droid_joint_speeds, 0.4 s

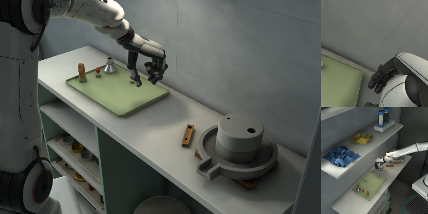R joints -49 13 103 -51 48 55, 523 417 112, 0 1 -100, 100 10 0, 32, tips 21 40 176, 34 94 178, 9 93 178, -14 57 94, -30 55 85. Torso joints 452. Camera 92 -652 728, 35 77 -53, 91 -42 0

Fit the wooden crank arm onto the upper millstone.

[0.18, -0.05, 0.12, -0.25, 0.29, 0.48, 0.76, 0.000, 0.000, 0.000, 0.000, 0.000, 0.000, 0.000, 0.000, 0.000, 0.000, 0.000, 0.000, 0.000, 0.000, 0.000, 0.000]
